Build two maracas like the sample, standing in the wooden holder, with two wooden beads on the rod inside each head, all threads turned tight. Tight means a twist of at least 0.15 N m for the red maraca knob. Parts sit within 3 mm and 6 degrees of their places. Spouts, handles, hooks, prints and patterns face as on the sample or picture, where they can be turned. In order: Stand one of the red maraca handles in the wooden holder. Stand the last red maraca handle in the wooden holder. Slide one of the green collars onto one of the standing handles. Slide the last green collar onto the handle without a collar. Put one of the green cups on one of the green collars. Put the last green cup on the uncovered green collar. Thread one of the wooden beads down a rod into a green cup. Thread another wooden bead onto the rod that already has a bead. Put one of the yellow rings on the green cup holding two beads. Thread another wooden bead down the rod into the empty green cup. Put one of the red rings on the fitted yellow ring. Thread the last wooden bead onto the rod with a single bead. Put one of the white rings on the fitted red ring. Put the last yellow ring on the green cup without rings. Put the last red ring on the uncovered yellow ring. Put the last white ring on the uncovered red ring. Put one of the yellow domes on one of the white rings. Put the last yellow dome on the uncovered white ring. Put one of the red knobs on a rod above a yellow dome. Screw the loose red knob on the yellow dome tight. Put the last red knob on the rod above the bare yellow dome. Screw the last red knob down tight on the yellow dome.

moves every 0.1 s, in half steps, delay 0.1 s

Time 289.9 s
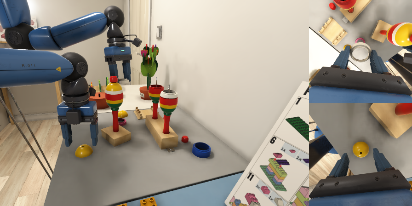C520 R444574362500600500600500508067e403499296 L467537414512599492442500419055e387498408

L588464486506500509500
L591472485508500510500
L588478486508500510500
L574492488505500506500
L552504492503500502500
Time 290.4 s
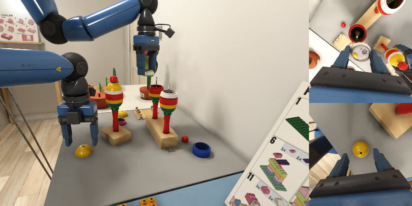C520 R444574362500600500600500508067e403499296 L494526409502600498442500419055e416489408

L525516495
L506522499
L497516501500500500500
hold
hold
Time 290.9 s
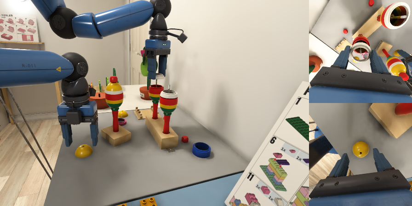C520 R444574362500600500600500508067e403499296 L501529408500600500442500419055e422486407

hold
L501510498
L501522496
L499526497
L500524500
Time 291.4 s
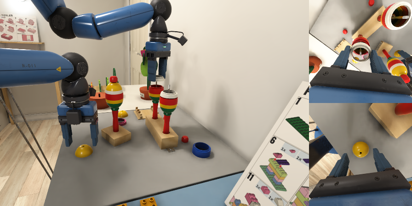C520 R444574362500600500600500508067e403499296 L501532407500600500442500419055e422486407

L500520500
L500514500
L500510500
L500506500
L500506500
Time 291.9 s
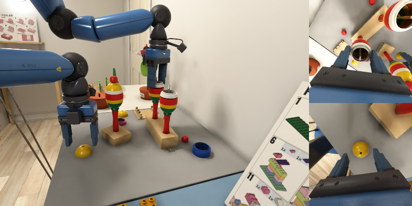C520 R444574362500600500600500508067e403499296 L501537407500600500442500419055e421486407

L500506500
hold
hold
hold
R502516501 L498500499500500500513
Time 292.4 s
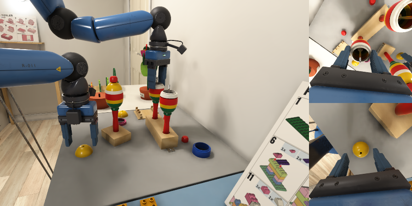C520 R444574362500600500600500508067e403499296 L501538408500600500442500419055e421486407

R501532503
R501534503
R502530501
R500518500
hold
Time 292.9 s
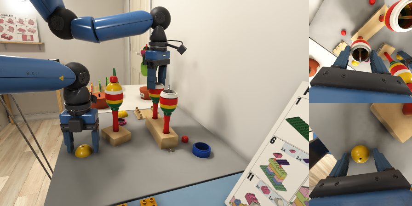C520 R445581363500600500600500508067e404499298 L501538407500600500442500419055e421486407

R500500500
R500500500500500500472
hold
hold
hold
hold
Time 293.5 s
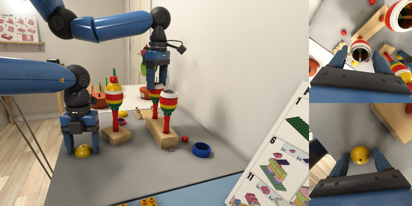C520 R445581363500600500600500508061e405499298 L501538407500600500442500419068e421486407

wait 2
R500498500
hold
R500496500
hold
R500496500
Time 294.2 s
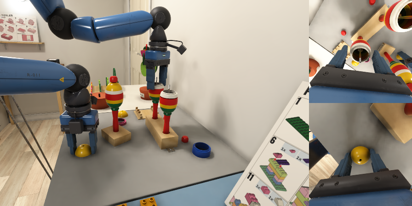C520 R445581363500600500600500508051e405499298 L501538407500600500442500419068e421486407

hold
R500498500
R500496500
hold
R498498499
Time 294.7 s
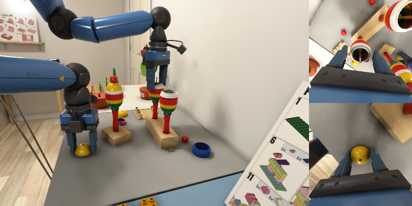C520 R445580363500600500600500508051e404499298 L501538407500600500442500419068e421486407

R498498499
hold
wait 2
R500496500 L500482500
R500492500 L499464502
R500486500 L489468509
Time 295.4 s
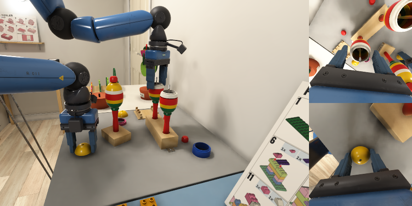C520 R445580363500600500600500508051e404499297 L501538407500600500442500419068e421486407

R500478500 L473484518
R503456499504498501500 L453502533
R506434499507498500500 L436518546
R513418499509494501500 L425528552
R523412499509492501500 L421532555
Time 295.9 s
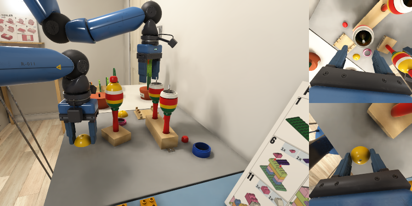C520 R446570363500600503600500509051e402498295 L492534414500600500442500418068e413491409

R537416496509490501500 L424538554
R549424495509488501500 L429544550
R564434496509488501500 L439550543
R575444494506488502500 L449558535
R583450497504488501500 L458570529
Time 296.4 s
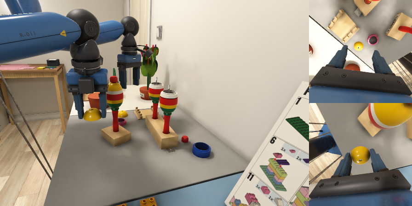C520 R457548361498599512598500519051e402499298 L471545429500600499442500419068e394497411

R589454501502488501500 L466582525
R592454508498488499500 L476586517
R592454518497488498500 L486582510
R587454529494488498500 L494566505
R586454538491488496500 L498548503
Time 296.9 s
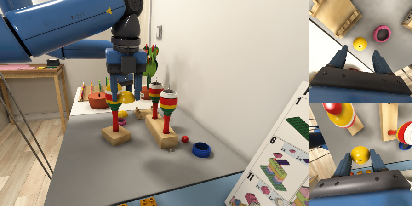C520 R481535363496599513595500530051e420498312 L463567434500600500442500419068e388498411

R580456546489488495500 L500524500
R576458552489488495500
R571470552491490496500 L498500499
R564486544492494494500
R543512530
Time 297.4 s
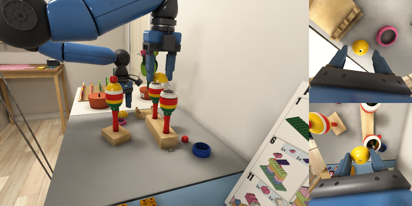C520 R503524375498600503591501541051e443489329 L463574435500600500442500419068e389498411

R521534515497500498500 L500498500
R507538505498500499500
R502530501
R498518499
hold
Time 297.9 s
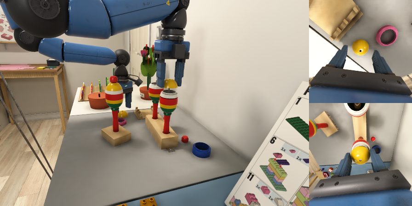C520 R510530380500600500591500542051e447485333 L463574435500600500442500419068e389498411

hold
hold
R502504501
R503508502
R502508501
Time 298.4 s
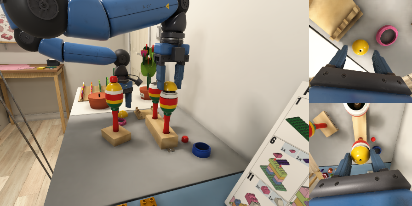C520 R510532380500600500591500542051e447485333 L463574435500600500442500419068e389498411

R500506500
R500508500
R500508500
R500506500
R498504499
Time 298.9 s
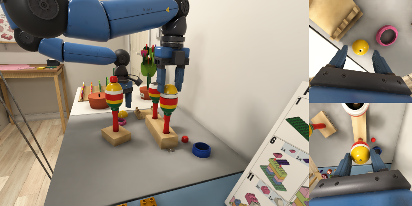C520 R510534380500600500591500542051e447485333 L463574435500600500442500419068e389498411

R498506499
R500506500
hold
hold
hold
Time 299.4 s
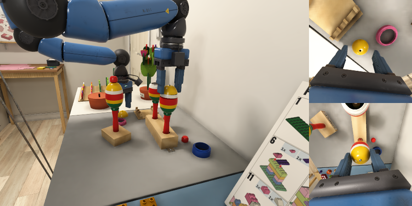C520 R510535380500600500591500542051e447485332 L463574435500600500442500419068e389498411

R500500500
R500496500500502500500
R500494500500516500500
R498496499500528500500
R497500501500526500500
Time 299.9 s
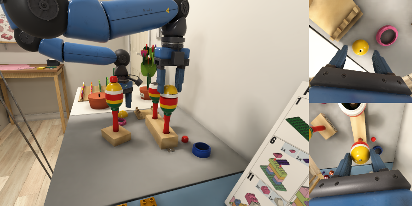C520 R510534380500600500594500534051e447485333 L463574435500600500442500419068e389498411

R500502500500518500500
R500504500500510500500
R500506500
hold
hold
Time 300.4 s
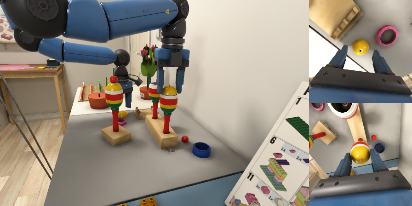C520 R510535380500600500597500523051e447485332 L463574435500600500442500419068e389498411

R500502500500500500512 L500516500
L500530500
L502534501
L502530501
R500502500 L500518500
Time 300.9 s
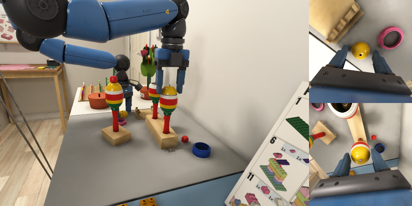C520 R510536380500600500597500522063e447485333 L463580435500600500442500419068e390498411

hold
hold
L498502499500500500471
hold
hold
hold
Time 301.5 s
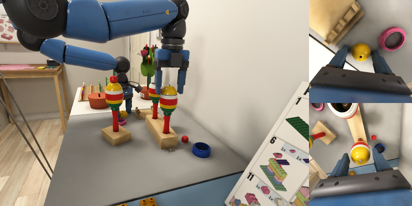C520 R510536380500600500597500523063e447485332 L463581435500600500442500419068e391498412

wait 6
L500500500
L500498500
hold
L500496500
hold
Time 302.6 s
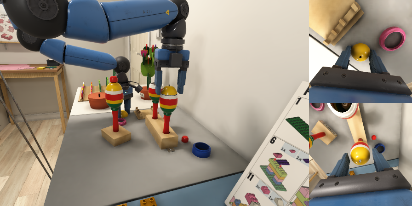C520 R510536380500600500597500523063e447485332 L463581435500600500442500419051e391498411

L498496499
hold
L500496500
hold
L500498500
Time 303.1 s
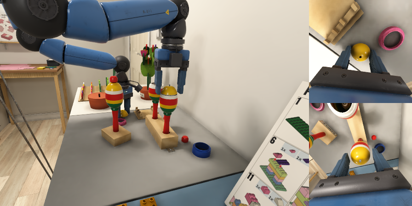C520 R510536380500600500597500523063e447485332 L463580435500600500442500419051e390498411

hold
hold
R500478500 L500478500
R498458499 L504452498
R497454491 L514426490
R493464475500500500478 L525410481
